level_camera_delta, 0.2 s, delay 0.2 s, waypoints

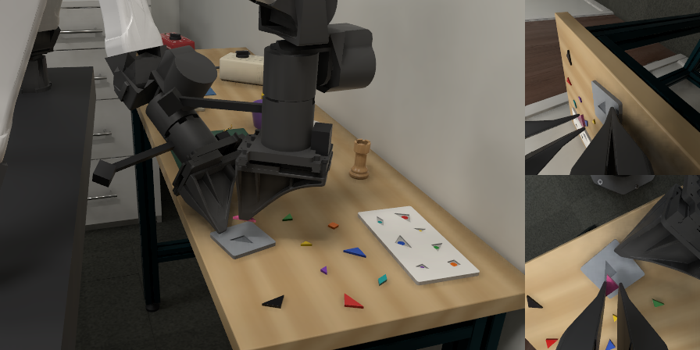R -10 339 613, -1 100 -1, 22 1 98, 13. L -44 373 629, 60 55 -58, -36 84 42, 0. Camera 1185, 1 43 90, 100 -3 0

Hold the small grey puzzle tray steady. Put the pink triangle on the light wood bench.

R535446532501499498498 L500500501501500499501
